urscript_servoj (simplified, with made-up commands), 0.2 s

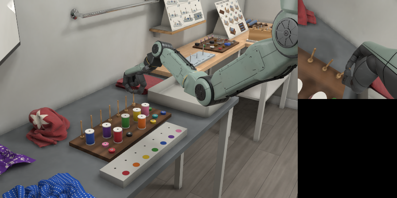R joints 0 44 61 19 -69 -28, 842 77 86, 5 3 -100, 89 45 6, 0, tips 22 45 128, 25 64 131, 8 52 78, -14 50 70. Torso joints 570. Base. Camera -435 684 701, 80 -43 -41, -47 -88 1
servoj([0.0036, 0.7684, 1.0584, 0.3233, -1.1967, -0.4960])
rq_move(255)
set_thumb([0.022, 0.045, 0.128])
set_index([0.025, 0.064, 0.131])
set_middle([0.008, 0.052, 0.078])
set_ring([-0.014, 0.050, 0.070])
set_torso([0.570])
set_base([0.000, 0.000, 0.0000])

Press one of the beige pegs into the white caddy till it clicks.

servoj([0.0045, 0.7505, 1.1941, 0.3116, -1.3008, -0.4612])
rq_move(254)
set_thumb([0.023, 0.052, 0.125])
set_index([0.026, 0.057, 0.127])
set_middle([0.008, 0.053, 0.077])
set_ring([-0.014, 0.050, 0.068])
set_base([0.000, 0.000, 0.0004])
